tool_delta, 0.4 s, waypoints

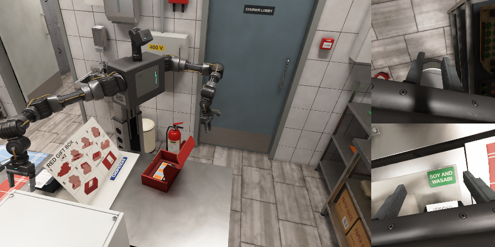R -734 901 746, -7 94 -33, -98 0 21, 100. L 197 988 1364, 15 98 -15, -58 -4 -82, 30. Base. Camera 1930, 2 57 82, 100 -4 0

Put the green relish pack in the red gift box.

R483513540500479501497 L500500500 B500500500
